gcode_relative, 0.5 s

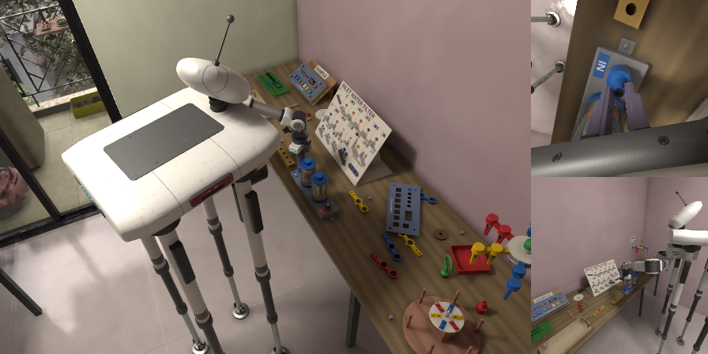R 577 103 97, 1 0 -100, 96 28 1, 15. Base. Camera -323 -890 1334, 41 58 -70, 76 -65 -10

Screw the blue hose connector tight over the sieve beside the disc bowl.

G91 G1 X-0.3 Y0.1 Z-0.2 A0.5 B0.5 C-62.9 S7.8
